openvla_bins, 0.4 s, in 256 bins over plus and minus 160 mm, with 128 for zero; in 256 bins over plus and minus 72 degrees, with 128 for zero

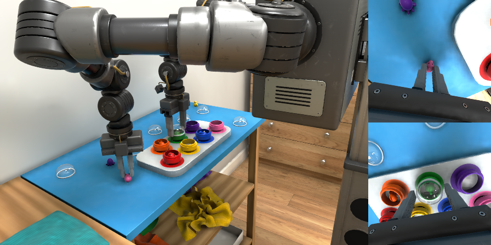R -25 23 1021, 6 92 39, 57 -35 75, 64. L -165 144 840, 6 92 39, 99 -10 9, 14. Base. Camera 475, -6 -92 -39

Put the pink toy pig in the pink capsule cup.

127 116 123 128 128 128 143 128 126 127 128 128 128 0 128 128 128
